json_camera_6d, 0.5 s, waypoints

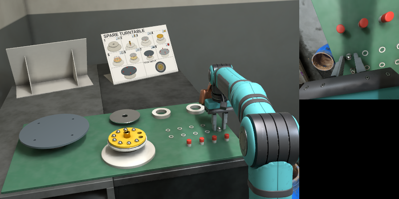R 281 110 1375, 5 91 41, -98 12 -15, 30. Camera 701, -5 -91 -41
{"arm": {"position": [0.281, 0.110, 1.375], "rotation": [0.186, 0.392, -0.901, -0.981, 0.119, -0.150], "gripper": 0.030}}

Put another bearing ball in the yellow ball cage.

{"arm": {"position": [0.281, 0.111, 1.374], "rotation": [0.186, 0.392, -0.901, -0.981, 0.119, -0.150], "gripper": 0.000}}
